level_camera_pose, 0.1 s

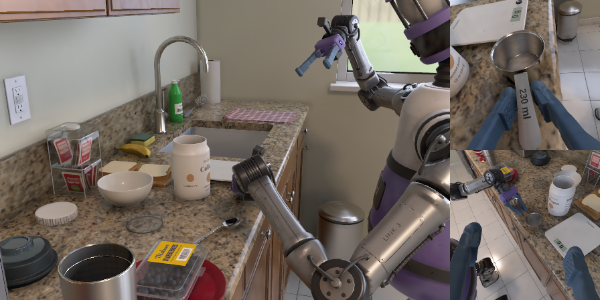R 264 181 1359, -57 54 -62, -55 30 78, 100. L 62 476 1107, 2 57 82, 100 0 -2, 17. Camera 1438, 0 31 95, 100 1 0
R566545590443554438445530578100 L515619527502557582600500498017

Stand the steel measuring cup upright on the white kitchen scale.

L515619527502557582600500498000
